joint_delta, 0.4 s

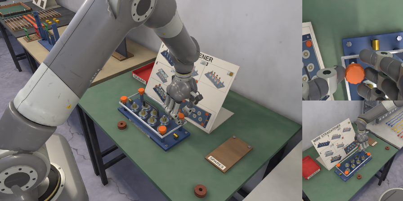R joints 0 41 25 98 -36 54 -160, 602 176 100, 0 0 -100, -100 0 0, 27, tips 0 -23 175, 30 18 176, 0 27 178, -30 19 176. Torso joints 766. Base. Camera 161 -420 725, 37 71 -60, 88 -48 -4

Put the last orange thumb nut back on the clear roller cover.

R500505499501499493502485t500507498i500500500m500488497r500500500 B500500500
